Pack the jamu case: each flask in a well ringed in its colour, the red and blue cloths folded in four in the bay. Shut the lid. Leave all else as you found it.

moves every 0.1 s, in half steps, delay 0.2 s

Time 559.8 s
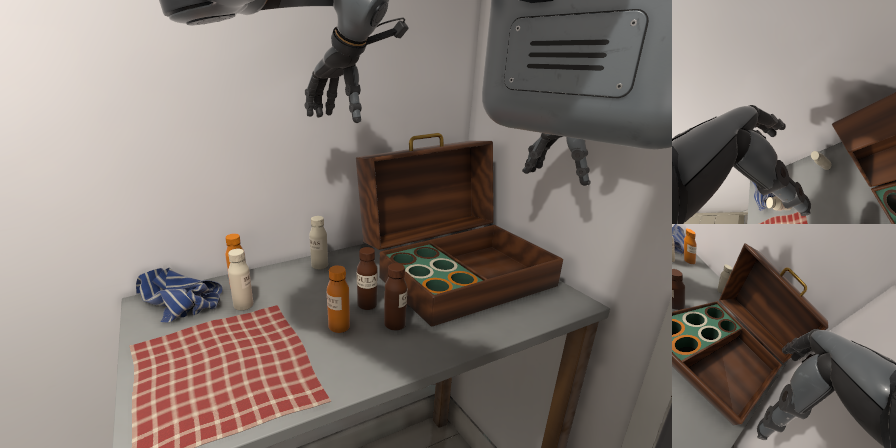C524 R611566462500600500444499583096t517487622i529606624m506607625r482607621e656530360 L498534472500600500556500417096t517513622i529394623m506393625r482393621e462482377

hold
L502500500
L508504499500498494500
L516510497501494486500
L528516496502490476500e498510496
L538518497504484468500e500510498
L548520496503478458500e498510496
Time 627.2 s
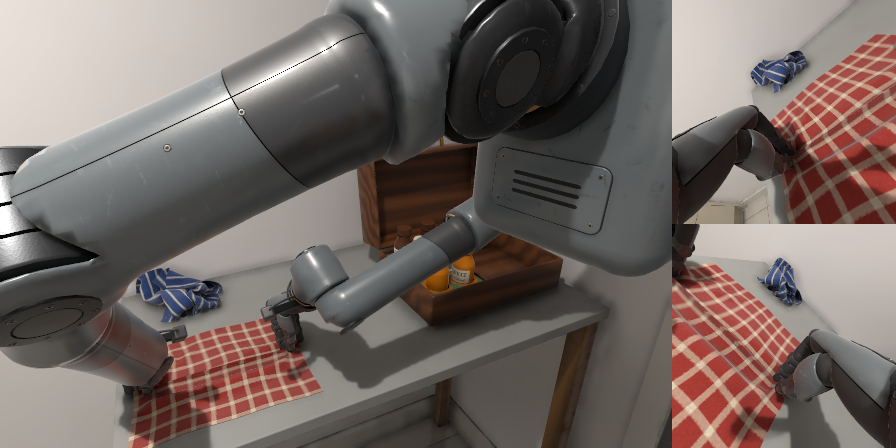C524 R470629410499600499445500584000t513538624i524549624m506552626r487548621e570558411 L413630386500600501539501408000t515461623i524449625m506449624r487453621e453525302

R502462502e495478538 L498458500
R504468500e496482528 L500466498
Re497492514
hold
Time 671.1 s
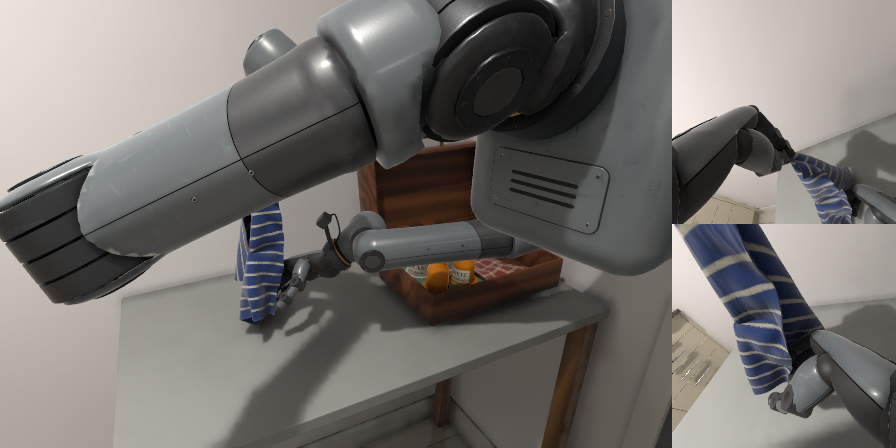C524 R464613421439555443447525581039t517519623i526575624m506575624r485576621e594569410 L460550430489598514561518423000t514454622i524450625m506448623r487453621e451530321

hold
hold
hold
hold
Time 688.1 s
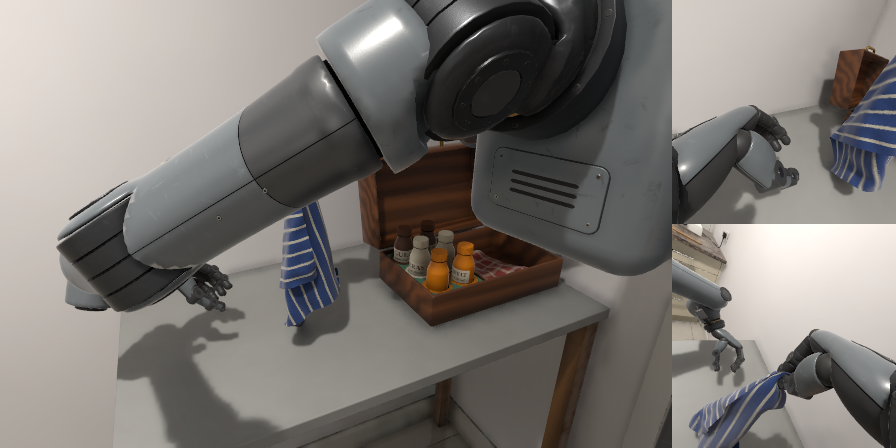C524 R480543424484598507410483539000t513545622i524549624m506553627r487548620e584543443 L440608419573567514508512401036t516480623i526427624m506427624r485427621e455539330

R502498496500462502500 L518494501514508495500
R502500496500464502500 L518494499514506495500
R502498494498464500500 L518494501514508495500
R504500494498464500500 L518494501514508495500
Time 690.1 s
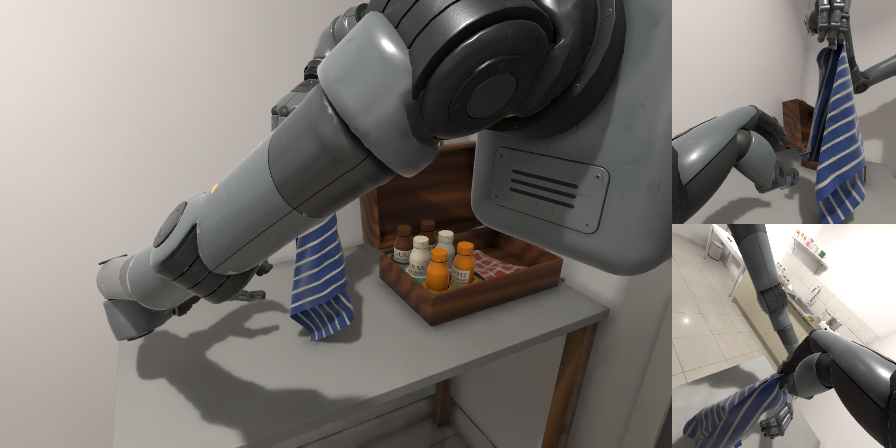C524 R483545418491599486446483418000t512546622i523547624m506554627r487548620e580532449 L459602421588543521488562423036t516480623i526427624m506427624r485427621e464547347

R502502498
hold
L500500500
hold
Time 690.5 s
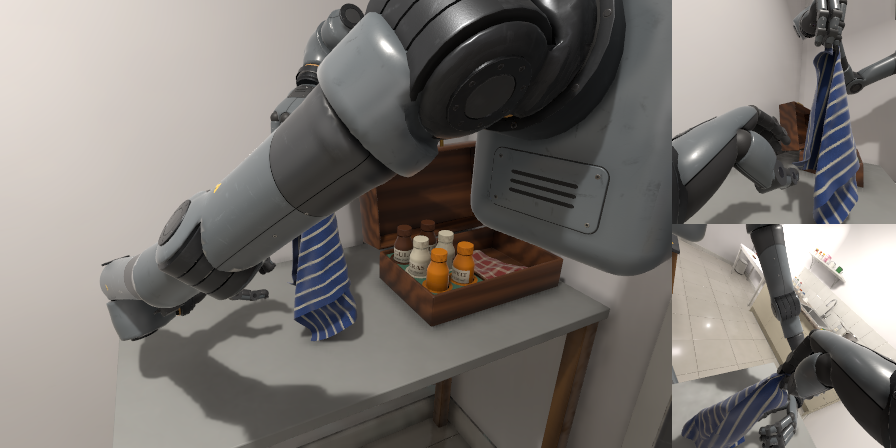C524 R483546417492599485455483412000t512546622i523547624m506554627r487548620e578531448 L460602421588542521487564424036t516480623i526427624m506427624r485427621e465547347

R500500500500498500500
hold
hold
hold
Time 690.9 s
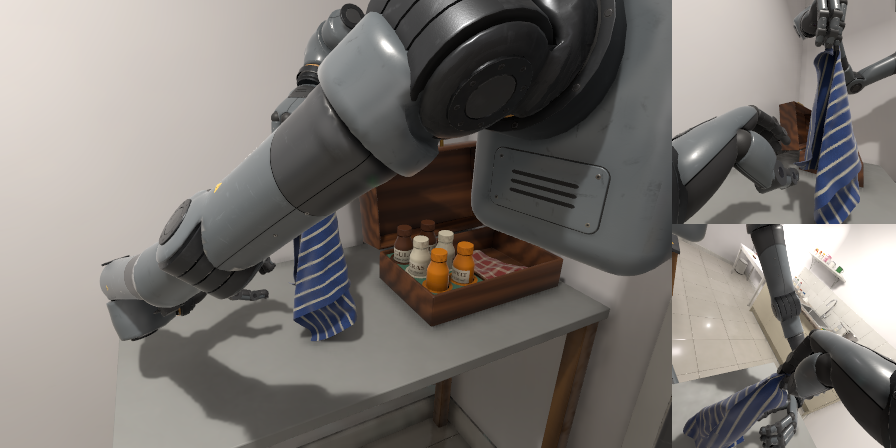C524 R483546417492599485456483412000t512546622i523547624m506554627r487548620e578531448 L460602421588542521487564424036t516480623i526427624m506427624r485427621e465547348

hold
hold
hold
hold
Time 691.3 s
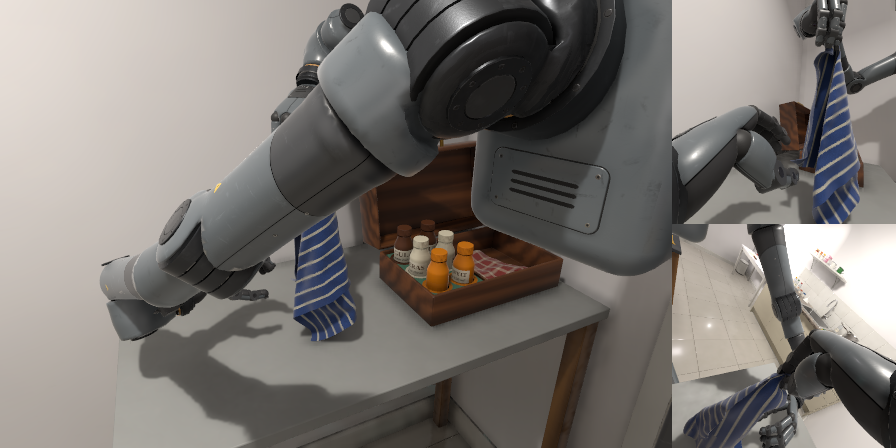C524 R483546417492599485456483412000t512546622i523547624m506554627r487548620e578531448 L460602421588542521487564424036t516480623i526427624m506427624r485427621e465547348

hold
hold
hold
hold
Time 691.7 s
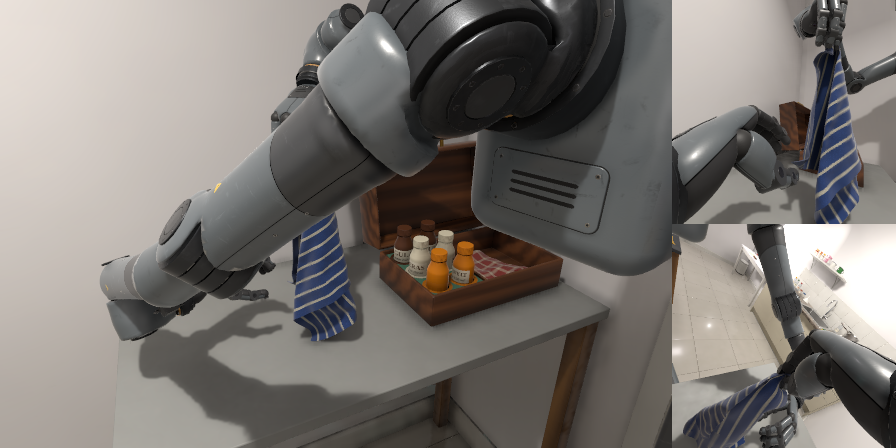C524 R483546417492599485456483412000t512546622i523547624m506554627r487548620e578531448 L460602421588542521487564424036t516480623i526427624m506427624r485427621e465547348

hold
hold
hold
hold
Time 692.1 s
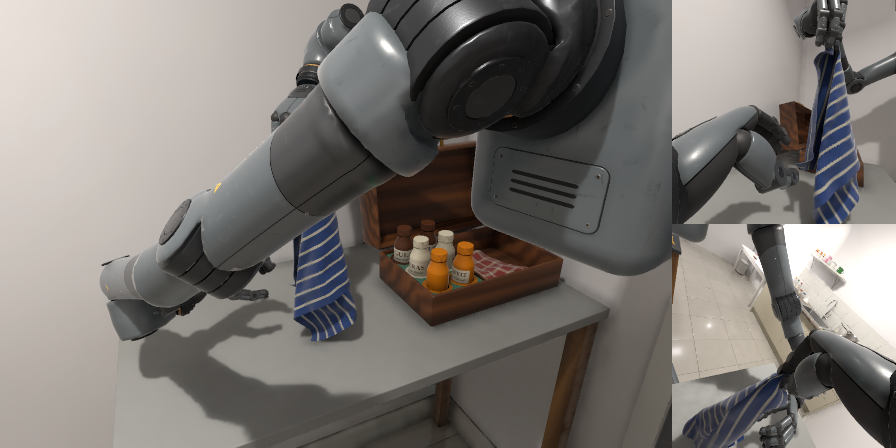C524 R483546417492599485456483412000t512546622i523547624m506554627r487548620e578531448 L460602421588542521487564424036t516480623i526427624m506427624r485427621e465547348

hold
hold
hold
hold
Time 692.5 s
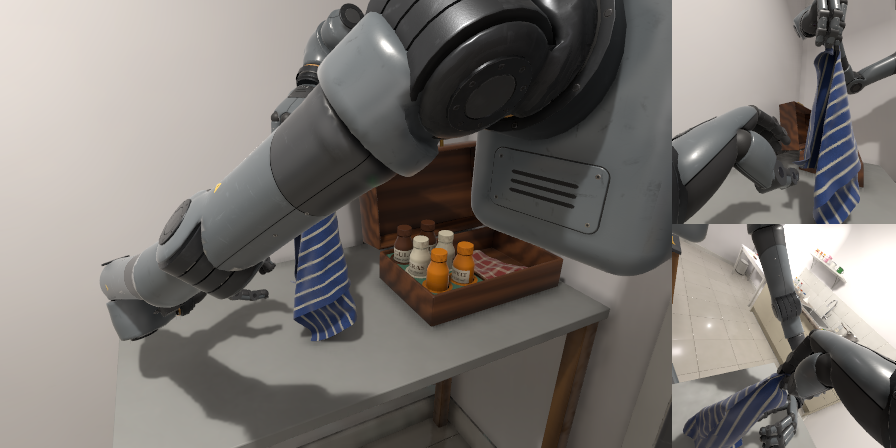C524 R483546417492599485456483412000t512546622i523547624m506554627r487548620e578531448 L460602421588542521487564424036t516480623i526427624m506427624r485427621e465547348

hold
hold
L512506505500504500500
L523512510500506500500
L533516517502508500500
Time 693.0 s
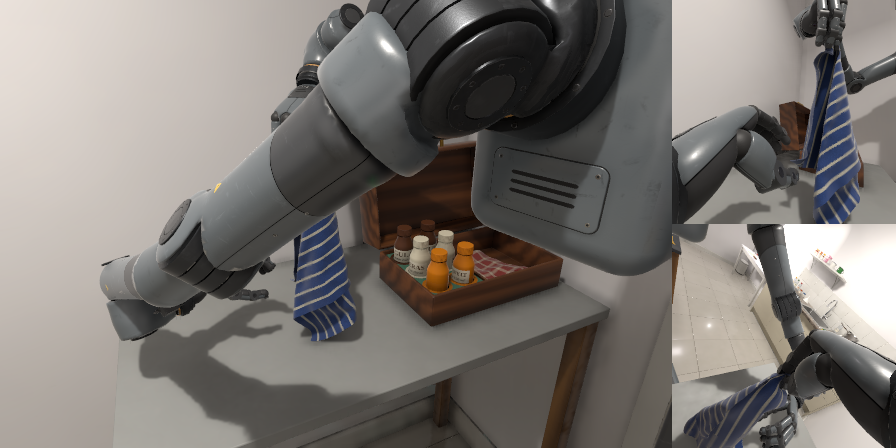C524 R483546417492599485456483412000t512546622i523547624m506554627r487548620e578531448 L460602421588542521487564424036t516480623i526427624m506427624r485427621e465547348

L537518517500508500500
L537514515500506500500
L529510508500504500500
L527508508
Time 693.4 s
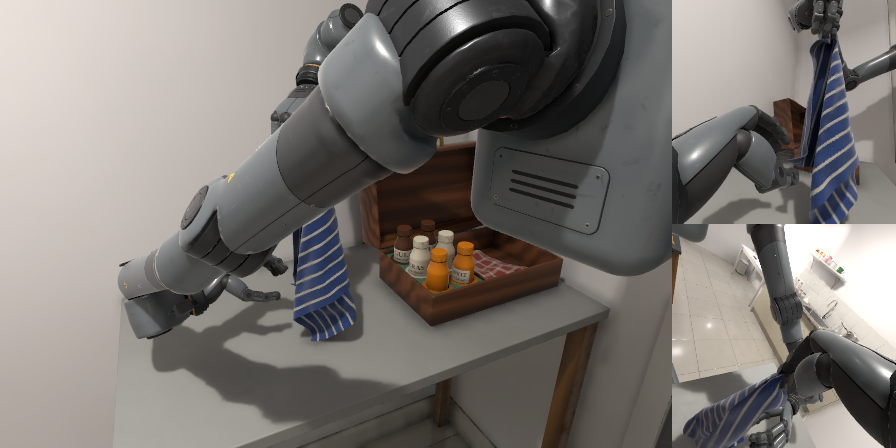C524 R483546417492599485456483412000t512546622i523547624m506554627r487548620e578531448 L467605424589542516483564425036t516480623i526427624m506427624r485427621e469547357

L527506508
L525506508
L521504508
L514502505
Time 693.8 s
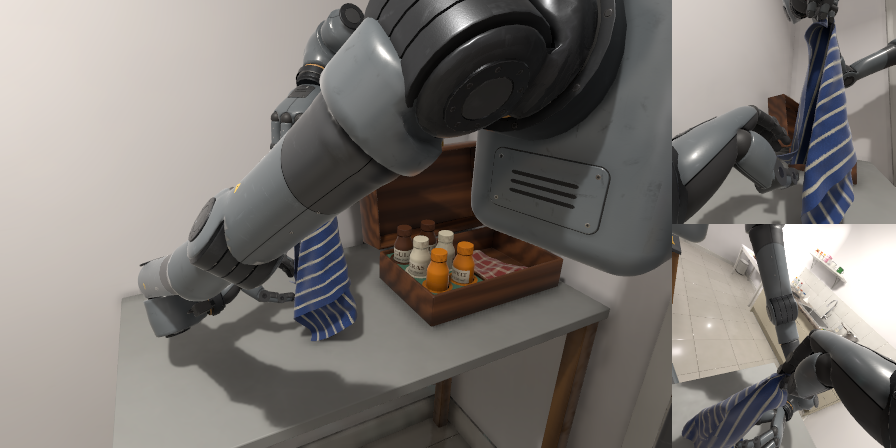C524 R483546417492599485456483412000t512546622i523547624m506554627r487548620e578531448 L473607426590542515482564426036t516480623i526427624m506427624r485427621e470551352

hold
L500500498
hold
hold
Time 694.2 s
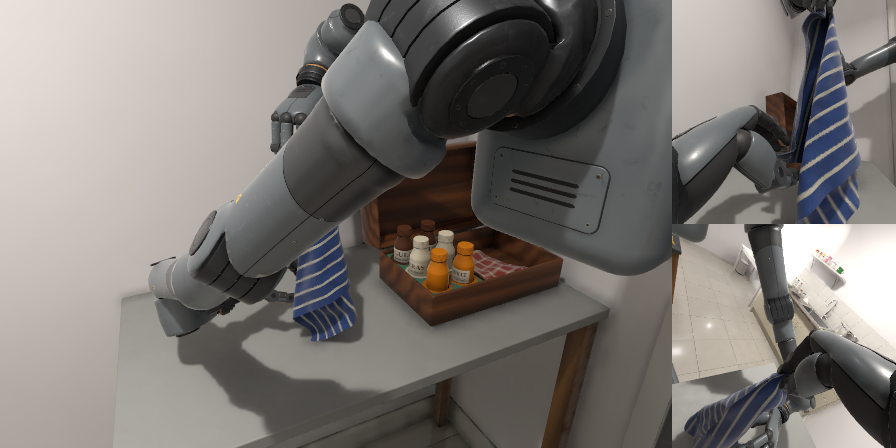C524 R483546417492599485456483412000t512546622i523547624m506554627r487548620e578531448 L476608427590542515482564426036t516480623i526427624m506427624r485427621e470552351

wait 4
Lt500497500i500502500m500502500r500502500
Lt500495500i500504500m500504500r500504500
Lm500504500r500504500
Lt500496500i500504500m500504500r500504500
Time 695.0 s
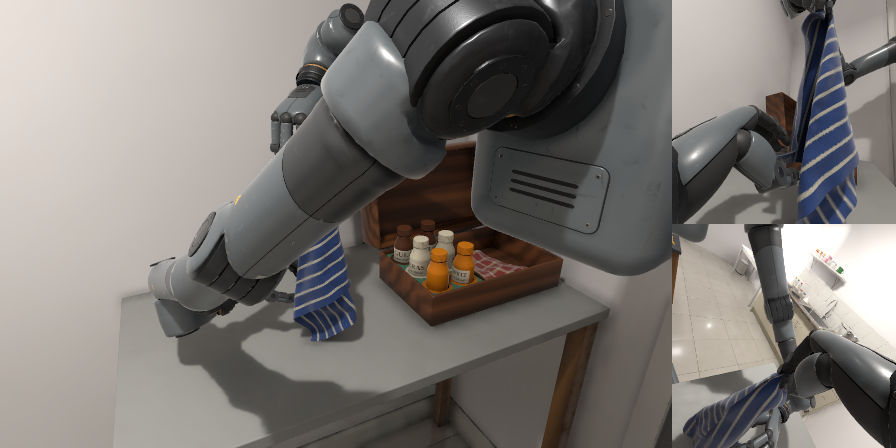C524 R483546417492599485456483412000t512546622i523547624m506554627r487548620e578531448 L476608427590542515482564426034t516479623i526428624m506428624r485428621e470552351

Lt500496500i500504500m500504500r500504500
Lt500496500i500504500m500504500r500504500
Lt500496500i500504500m500504500r500504500
Lt500496500i500504500m500504500r500504500
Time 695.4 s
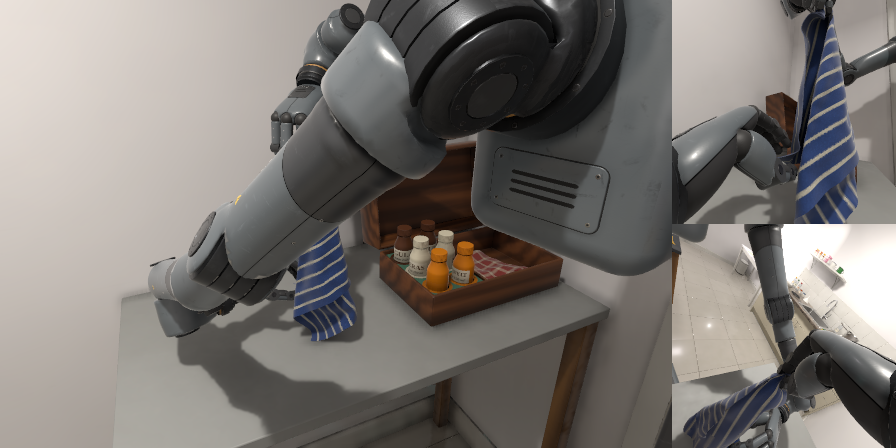C524 R483546417492599485456483412000t512546622i523547624m506554627r487548620e578531448 L476608427590542515482564426022t516473623i525434624m506434624r486434621e470552351

Lt500496500i500504500m500504500r500504500
Lt500496500i500504500m500505500r500504500
Lt500496500i500504500m500505500r500504500
Lt500496500i500504500m500505500r500504500
